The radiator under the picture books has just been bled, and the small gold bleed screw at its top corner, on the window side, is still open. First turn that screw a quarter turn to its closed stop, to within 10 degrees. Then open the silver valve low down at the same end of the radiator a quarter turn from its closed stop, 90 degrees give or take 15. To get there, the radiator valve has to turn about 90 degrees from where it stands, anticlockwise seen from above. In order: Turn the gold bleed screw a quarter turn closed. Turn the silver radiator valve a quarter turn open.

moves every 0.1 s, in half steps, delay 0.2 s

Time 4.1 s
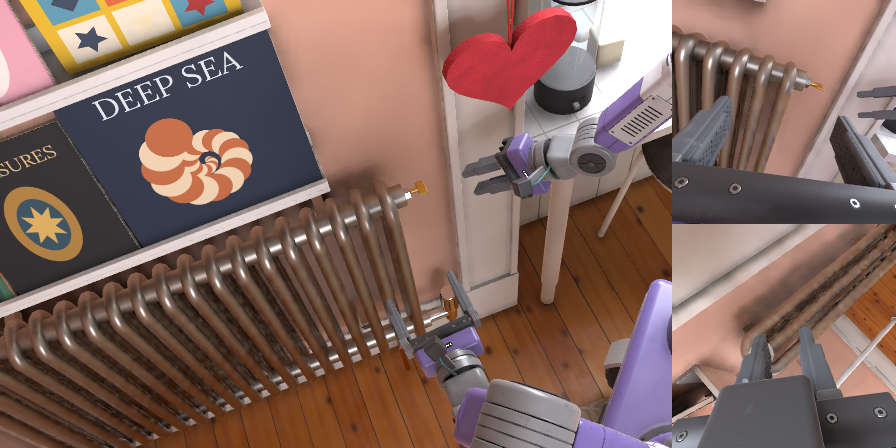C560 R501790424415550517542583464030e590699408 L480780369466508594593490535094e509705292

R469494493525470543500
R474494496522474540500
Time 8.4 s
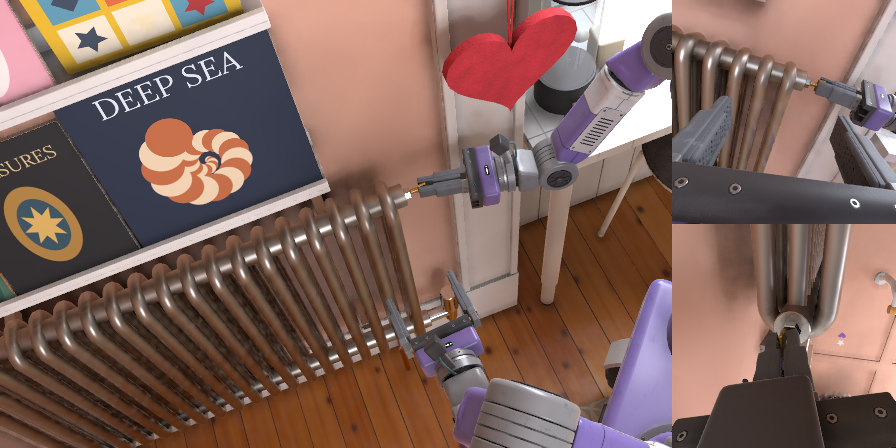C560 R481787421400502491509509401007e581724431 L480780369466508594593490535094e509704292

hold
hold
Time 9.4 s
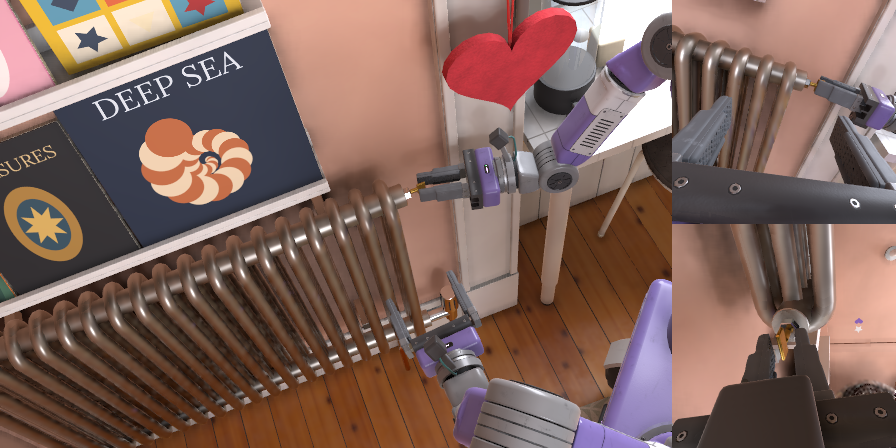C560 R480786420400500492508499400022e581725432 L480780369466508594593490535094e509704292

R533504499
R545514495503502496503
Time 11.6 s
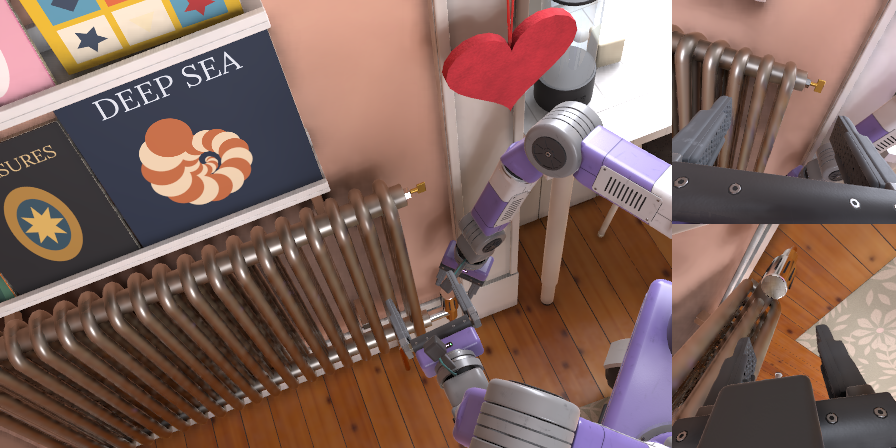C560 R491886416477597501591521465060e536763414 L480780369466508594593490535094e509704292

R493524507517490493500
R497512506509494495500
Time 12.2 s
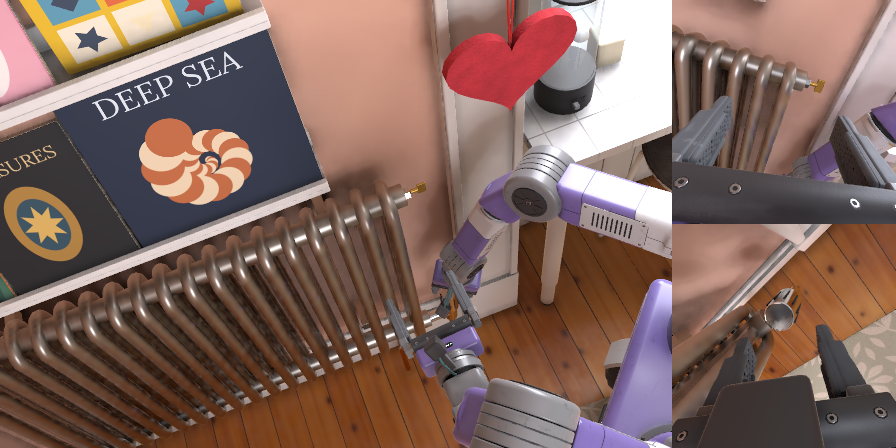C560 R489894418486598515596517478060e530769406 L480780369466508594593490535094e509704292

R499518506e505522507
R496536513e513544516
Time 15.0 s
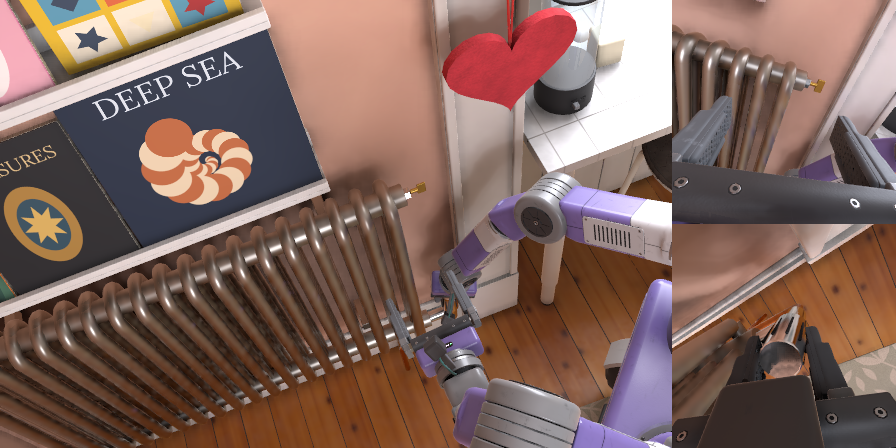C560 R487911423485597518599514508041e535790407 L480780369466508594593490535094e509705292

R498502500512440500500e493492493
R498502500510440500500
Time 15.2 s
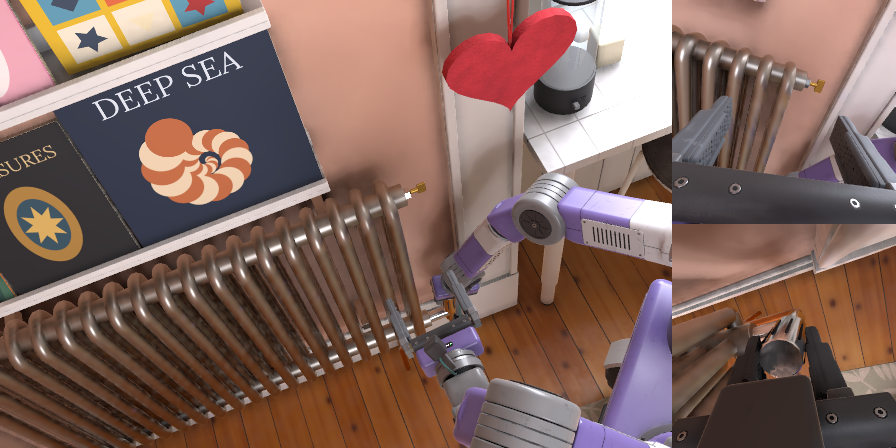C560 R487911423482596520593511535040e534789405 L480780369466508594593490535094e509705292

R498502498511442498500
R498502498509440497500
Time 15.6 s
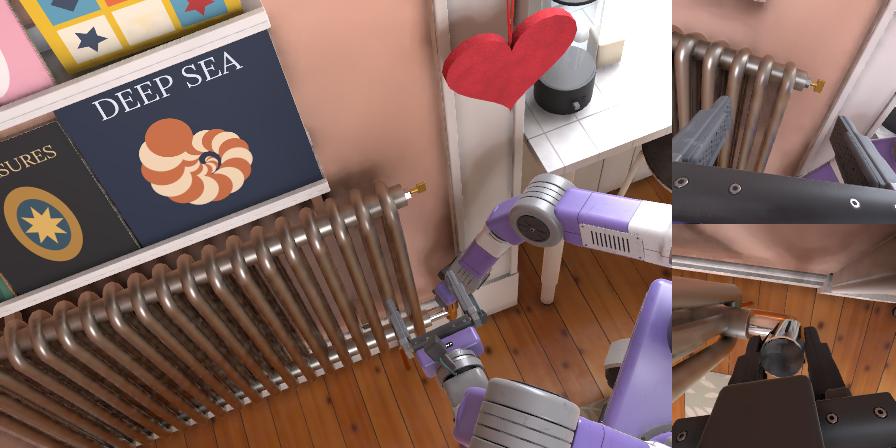C560 R486911423476595518572505569038e533787404 L480780369466508594593490535094e509704292

R499504496507448497500
R500504498507456497500
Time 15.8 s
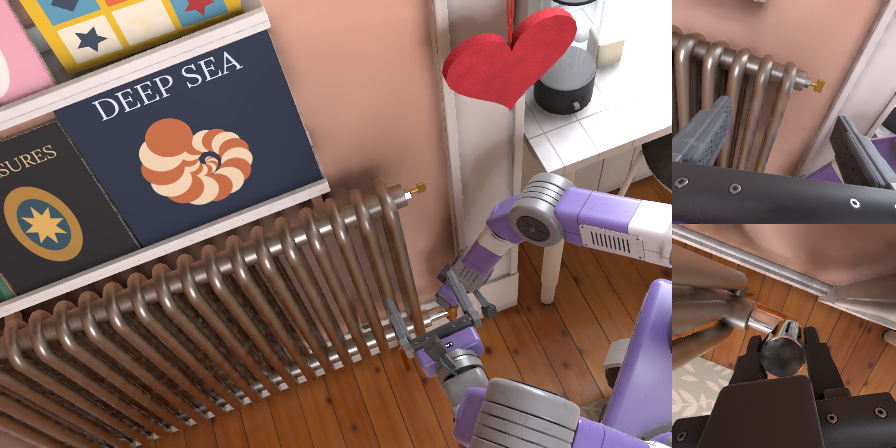C560 R486911423473595514556503583038e532787404 L480780369466508594593490535094e509704292

R500504498507466497500
R500504498506476499500
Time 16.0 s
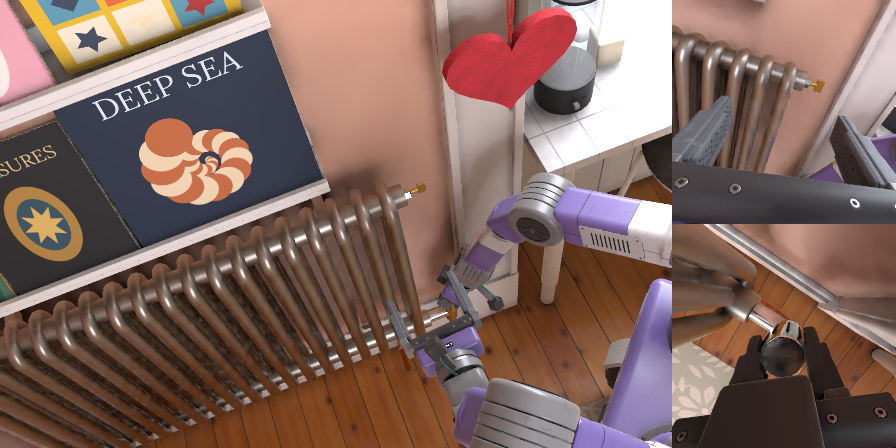C560 R486911423471595511538501592037e532787404 L480780369466508594593490535094e509704292

R500504498504486499500
hold
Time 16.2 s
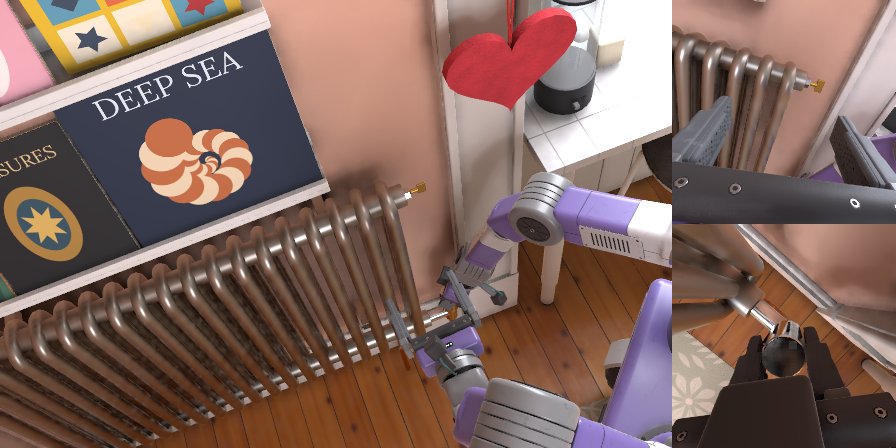C560 R486911423470595511532500595037e533787406 L480780369466508594593490535094e509704292

hold
hold
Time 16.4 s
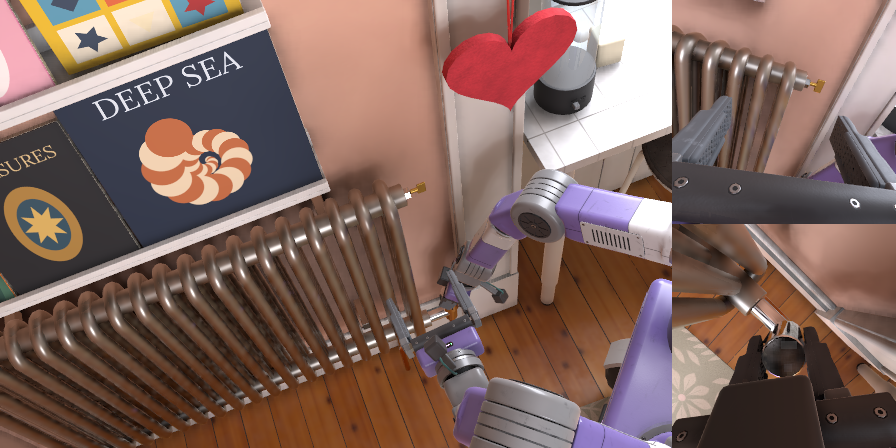C560 R486911423470595510530499595037e533787406 L480780369466508594593490535094e509704292

R500500500500500500500
hold
hold
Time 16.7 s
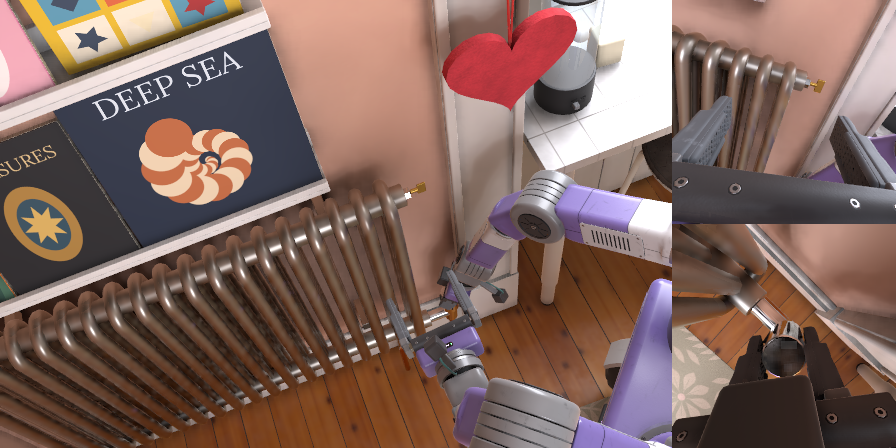C560 R486911423470595510530499595037e533787406 L480780369466508594593490535094e509704292

hold
R500500500500500500518
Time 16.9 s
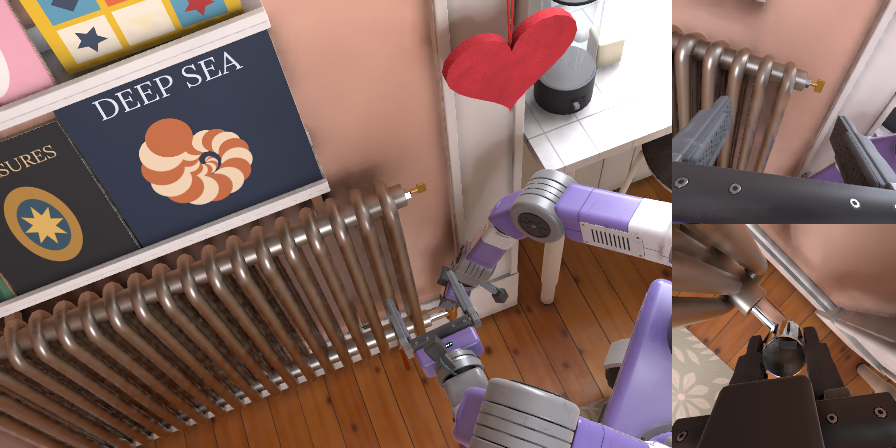C560 R486911422470595510530499595037e533787406 L480780369466508594593490535094e509704292

hold
hold
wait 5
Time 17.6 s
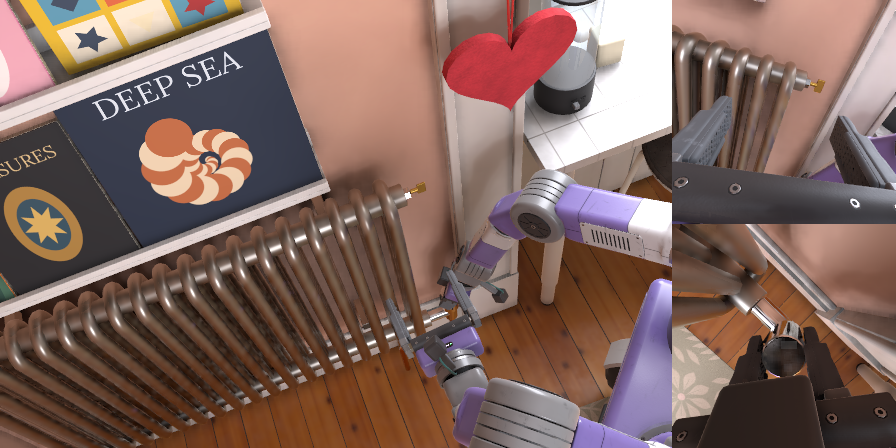C560 R486911422470595510530499595044e533787406 L480780369466508594593490535094e509704292

hold
hold
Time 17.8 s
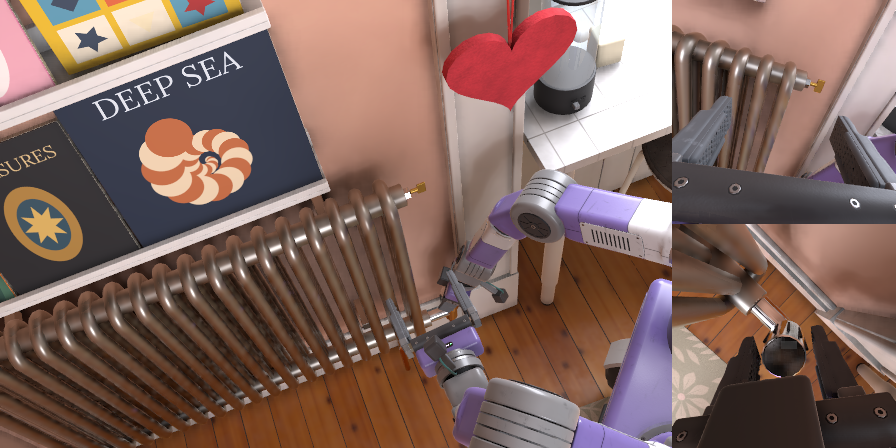C560 R486911422470595510530499595055e533787406 L480780369466508594593490535094e509704292

R500500500500500500503
R505492497
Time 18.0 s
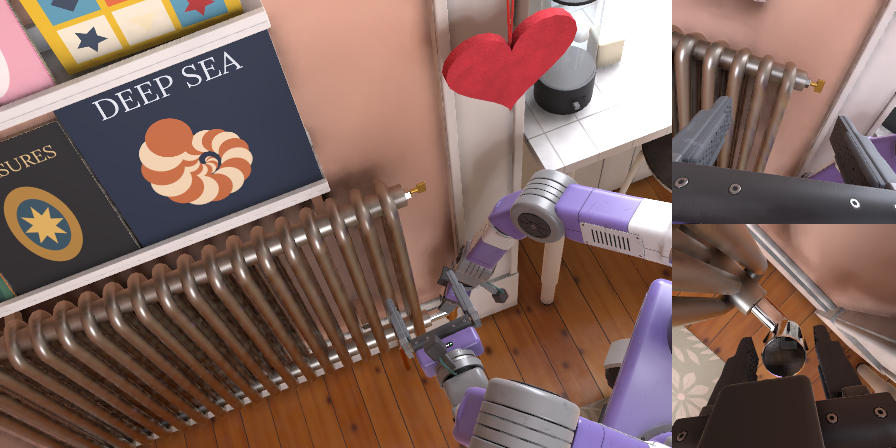C560 R486911422470595510530499595055e533787406 L480780369466508594593490535094e509704292

R511478494502500498500
R515460492
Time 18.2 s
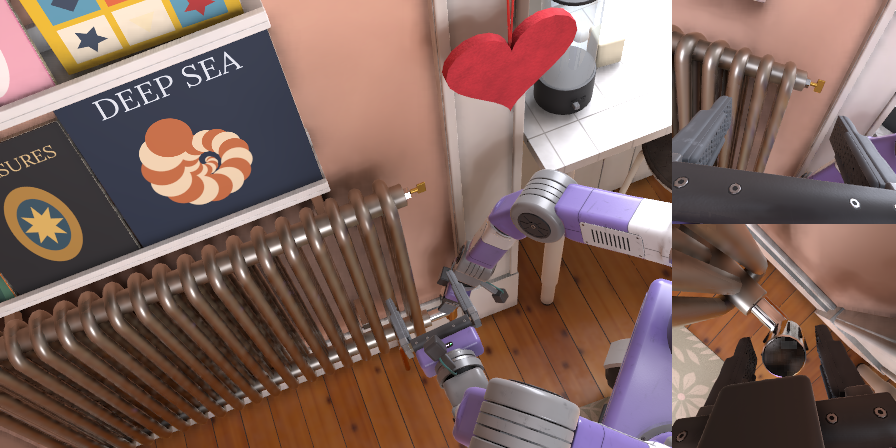C560 R487909422470595510530499595058e534786408 L480780369466508594593490535094e509704292

R518446487500500500503
R518444489
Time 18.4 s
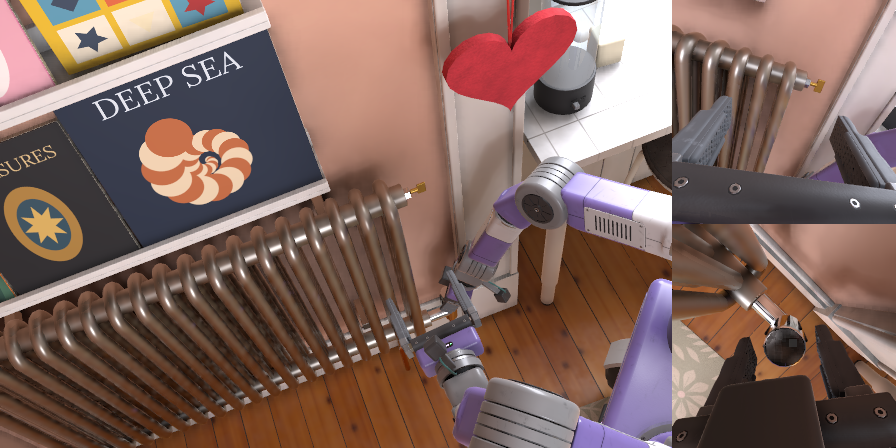C560 R488906421471595511530498595058e537782414 L480780369466508594593490535094e509704292

R516452488
R514464490
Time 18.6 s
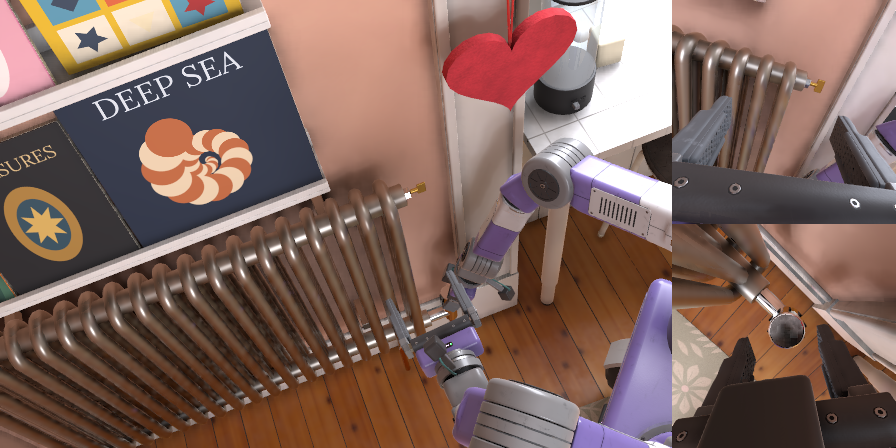C560 R490899420471595511530498595061e541776419 L480780369466508594593490535094e509704292

R509474493
R505486497
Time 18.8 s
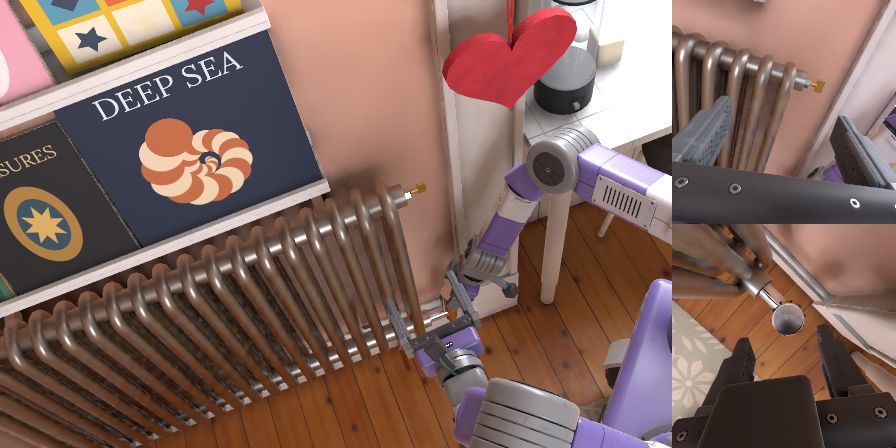C560 R492894419471595511530498595061e542772421 L480780369466508594593490535094e509704292

hold
R500500500
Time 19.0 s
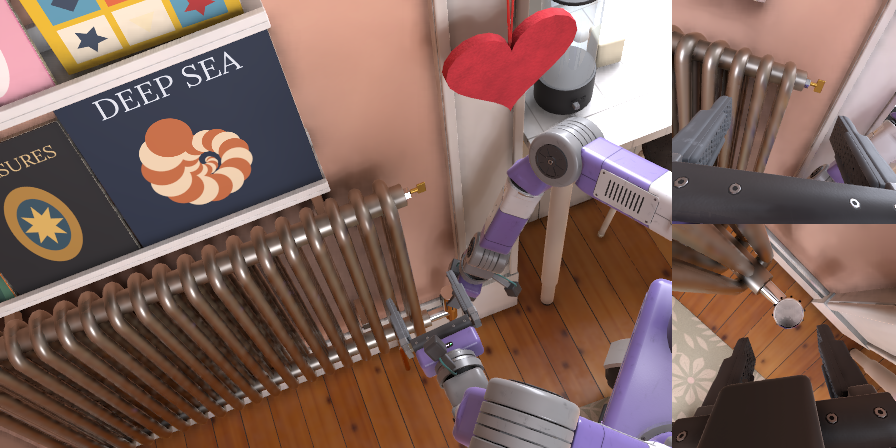C560 R492893418471595511530498595061e543771422 L480780369466508594593490535094e509704292

hold
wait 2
R500502500
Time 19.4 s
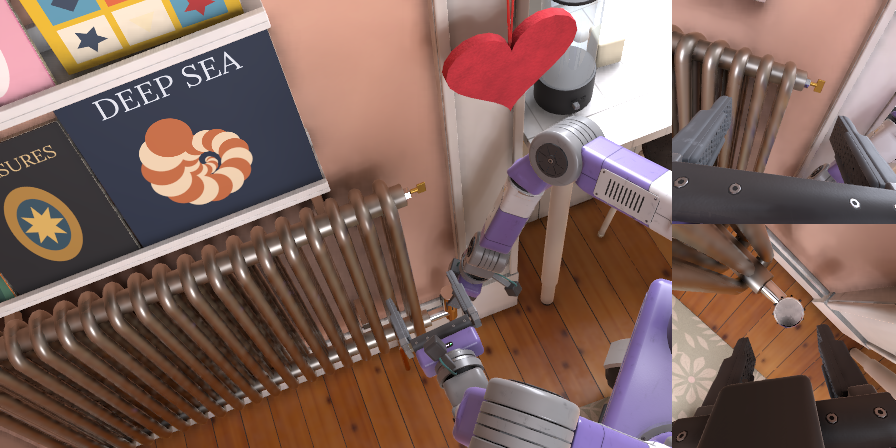C560 R492893418471595511530499595061e543771422 L480780369466508594593490535094e509704292

hold
hold
hold
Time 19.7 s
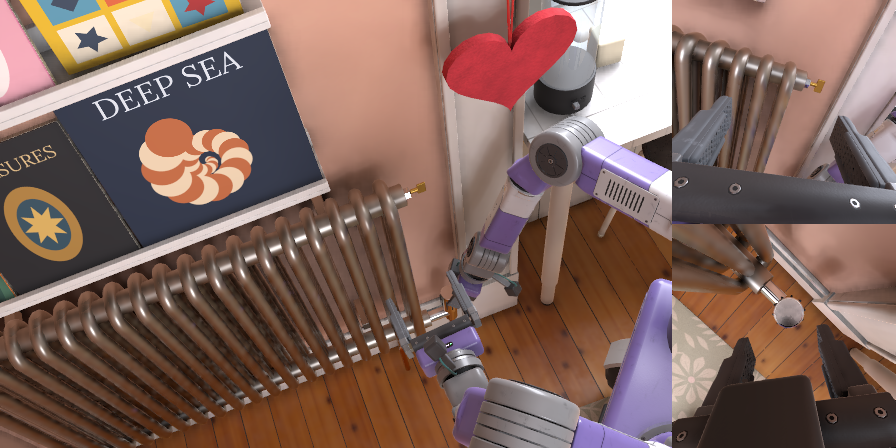C560 R492893418471595511530499595061e543771422 L480780369466508594593490535094e509704292

hold
hold
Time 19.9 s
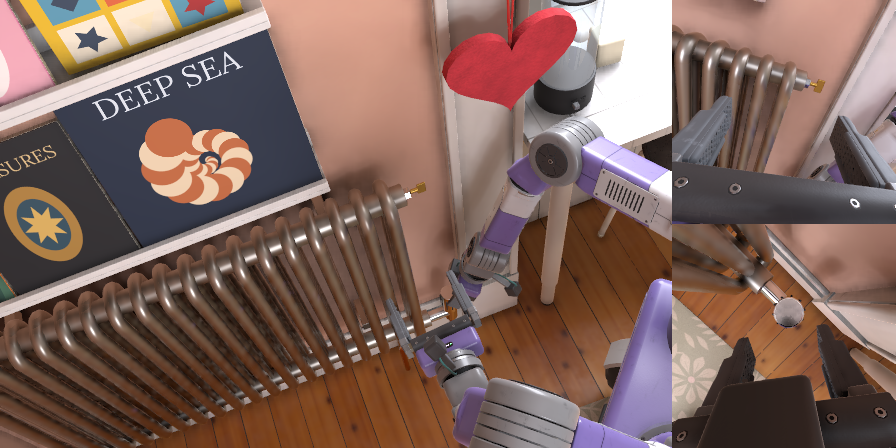C560 R492893418471595511530499595061e543771422 L480780369466508594593490535094e509704292

hold
hold
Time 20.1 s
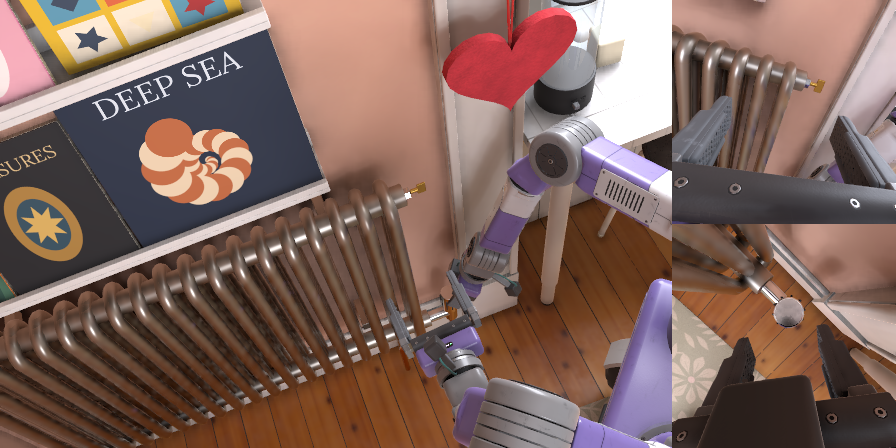C560 R492893418471595511530499595061e543771422 L480780369466508594593490535094e509704292

hold
hold
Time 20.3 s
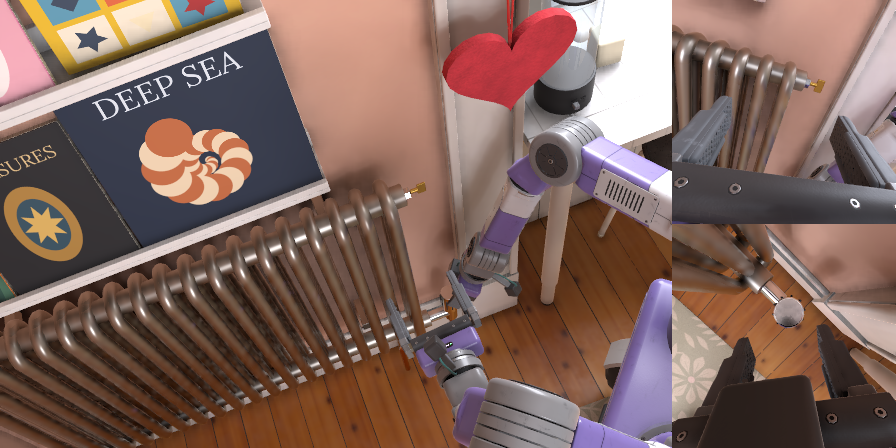C560 R492893418471595511530499595061e543771422 L480780369466508594593490535094e509704292

hold
hold
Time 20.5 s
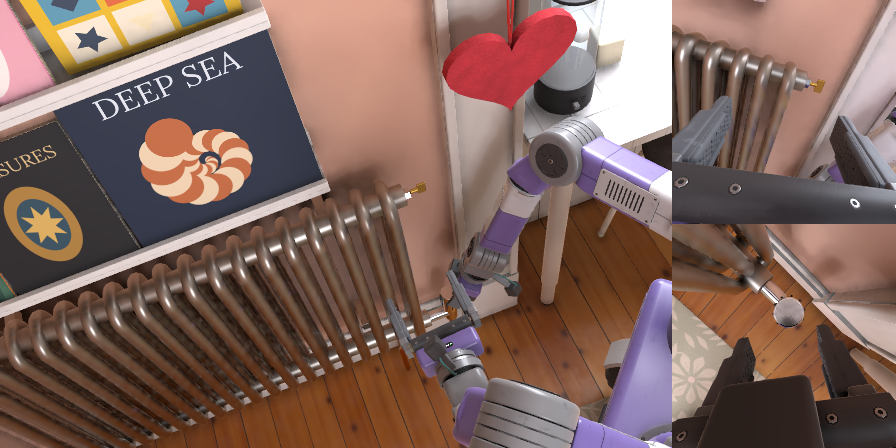C560 R492893418471595511530499595061e543771422 L480780369466508594593490535094e509704292

done
